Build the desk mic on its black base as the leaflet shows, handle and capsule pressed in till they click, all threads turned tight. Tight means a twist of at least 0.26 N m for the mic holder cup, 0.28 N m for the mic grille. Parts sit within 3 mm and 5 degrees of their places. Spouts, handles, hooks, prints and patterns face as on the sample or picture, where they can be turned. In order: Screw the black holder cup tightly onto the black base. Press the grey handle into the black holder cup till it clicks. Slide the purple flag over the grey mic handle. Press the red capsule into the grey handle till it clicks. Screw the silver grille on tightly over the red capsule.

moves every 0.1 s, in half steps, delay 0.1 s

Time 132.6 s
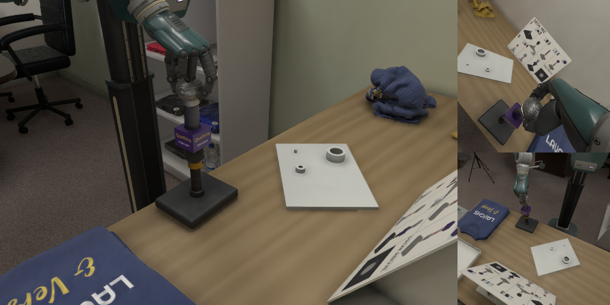C531 R482564412498600500589501455042t515514624i523571626m505571625r490543556l478542551e378517418

R500500502
R500502502
R500504502
R502504501
R504504499
R506502499
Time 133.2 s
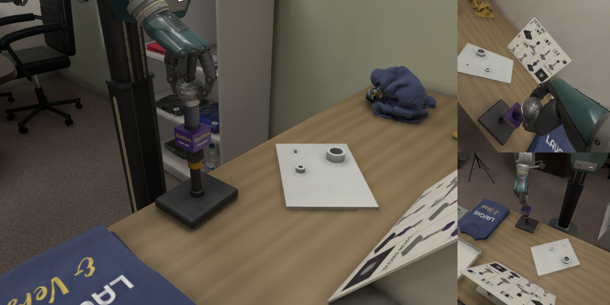C531 R481564412499600500589501455042t515514624i523571626m505571625r490543556l478542551e377517418

R505500497
hold
hold
R504500499
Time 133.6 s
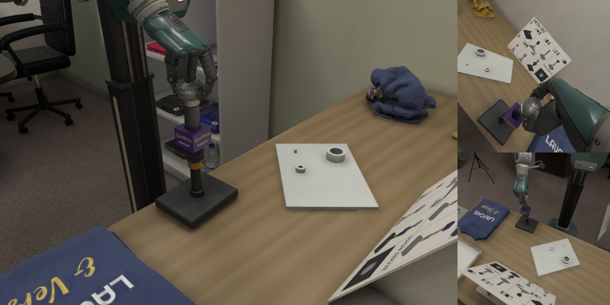C531 R482564412498600500589501455042t516514624i523571625m505570625r490543556l478542551e378517418

Rt501517498i500494499m501497500
hold
R504504499
R504508499
R502512500
R502500501
hold
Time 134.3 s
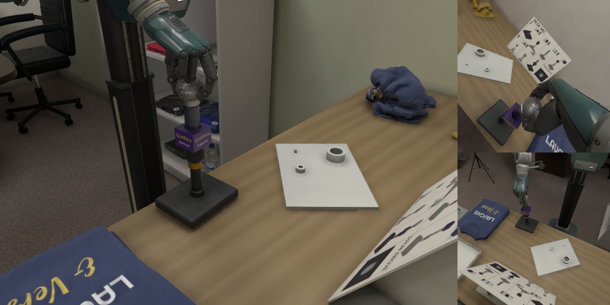C531 R482564412499600500589501455042t516513624i524571625m506570625r490543556l478542551e378517418

R506500499
hold
hold
hold
R502500501t500512499i499496499m500498499
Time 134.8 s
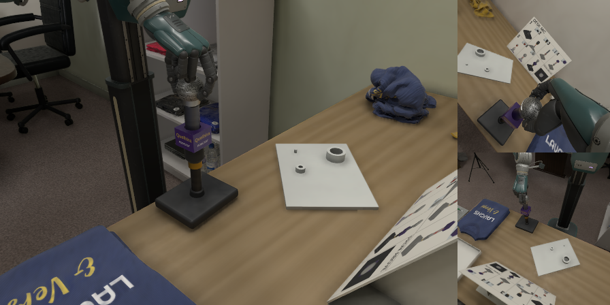C531 R482564412498600500589501455042t516514624i524571626m506570625r490543556l478542551e378517418

R501500504t500503500i500499500m500499500
R499500504t500499500i500501500m500501500
R499500504t500499500i500502500m500502500
R498498507t500499500i500502500m500503500
R498494507t500498500i500503500m500503500
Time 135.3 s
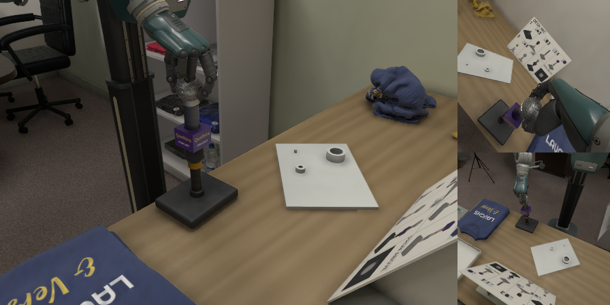C531 R481564412499600500589501455046t516511624i524572626m506571626r490543556l478542551e377517418

R497490505t500495500i500508500m500508500r500499502l500499501
R499490502i500510500m500510500r500498504l501498503
R500490502t500499500r500499503l501498506
R501492504t500502500i500503500r500499506l500499504
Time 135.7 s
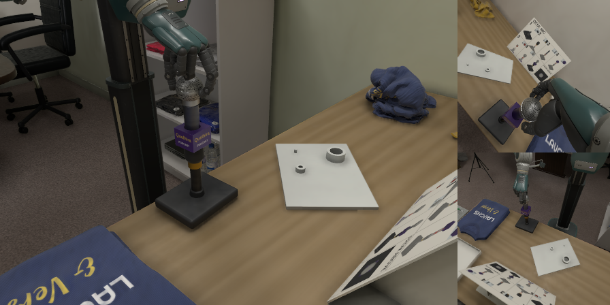C531 R481563412498600500589501455057t515508624i524579626m506579626r490542558l478541552e377517419

Rt500504500r500499505
Rl500500502
Rr500499503
Rr500500502
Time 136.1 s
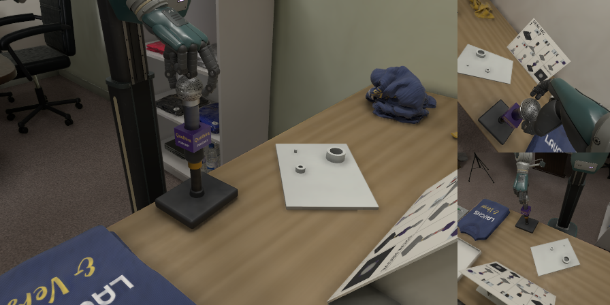C531 R481562412499600500589501455058t516510624i524583626m506583626r490540564l478540557e377517418

Rt499503500i499498500m500497500r500500502l501499502
R499498502500502500500t499505500i499495500m500495500
R499500502500504500500m500495500
R500500502498508499500t500499500i500495500m500495500
R501500504498510500500t500499500i500494500m500495500
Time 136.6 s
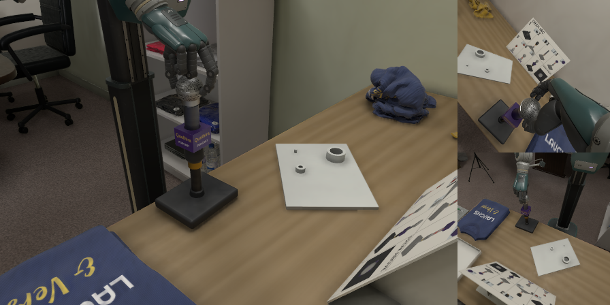C531 R481562412499600500589501454051t515513625i523579626m506579626r490540566l479539559e377517418

R501498504500516500500i500494500m500494500
R501498504500524500500i500494500m500494500
R499500504500542500500i500499500m500494500
R499500504500564500500t501503499i500498499m500499499
